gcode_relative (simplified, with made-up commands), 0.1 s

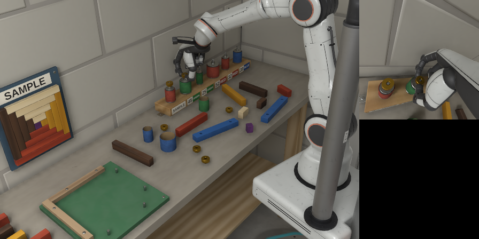R 689 75 97, 5 14 -99, 94 -35 0, 5, tips 21 47 153, 37 84 156, 9 64 89, -14 61 79, -31 59 72. Base. Camera -516 894 832, 71 -46 -54, -57 -82 -5

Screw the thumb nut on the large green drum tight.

G91 G1 X0.0 Y0.0 Z0.0 A0.0 B0.2 C-2.9 S0.0
M100 (thumb) 1.2 0.2 -1.1
M100 (index) 0.6 0.3 -1.0
M100 (base) 0.0 0.1 0.0
